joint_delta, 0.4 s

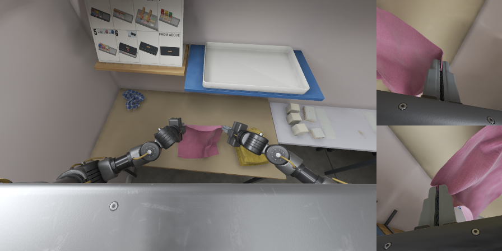R joints 5 39 -39 112 -11 -38 -12, 486 -194 951, 69 38 -62, -72 28 -63, 3. L joints 21 19 -66 104 19 -63 -40, 504 35 952, 68 -25 -69, 72 5 69, 2. Torso joints 940. Base. Head 0 60. Camera 117 0 1619, 50 0 -87, 0 -100 0

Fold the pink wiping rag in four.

R554470487413454505504503 L512457538401442514523498 B500500500
